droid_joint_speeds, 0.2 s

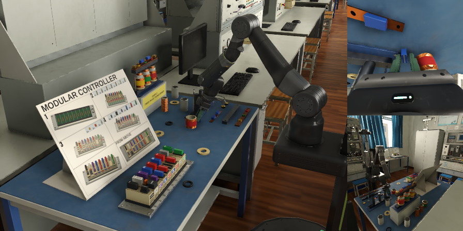R joints 11 56 81 28 27 122, 632 -124 24, 35 15 -93, -40 92 0, 24. Torso joints 488. Base. Camera -96 1613 886, 41 -81 -41, -89 -45 -1

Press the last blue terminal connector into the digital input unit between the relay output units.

[0.00, 0.00, 0.00, 0.00, 0.00, 0.00, 1.00, 0.000, 0.000, 0.000, 0.00]
